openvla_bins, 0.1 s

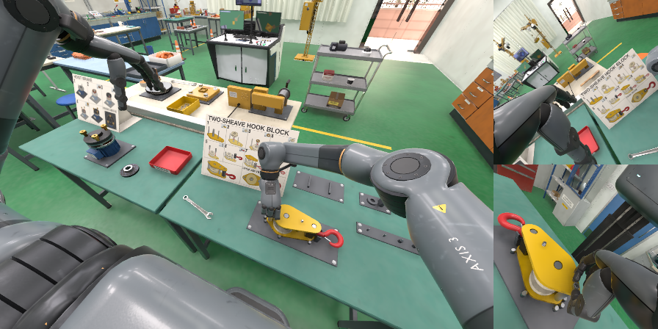R 93 170 613, 0 69 73, -3 73 -69, 4, tips 17 31 108, 25 60 109, 6 43 75, -13 40 67. L -273 -181 429, 0 68 73, -40 67 -63, 96, tips 17 13 122, 29 -106 123, 6 -107 125, -18 -107 121. Base. Camera 1437, 0 -68 -73

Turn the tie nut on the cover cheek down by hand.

128 128 128 128 134 135 4 128 128 128 128 128 128 128 128 128 128 128 128 128 128 128 128 128 128 255 128 128 128 128 128 128 128 128 128 128 128 128 128 128 128
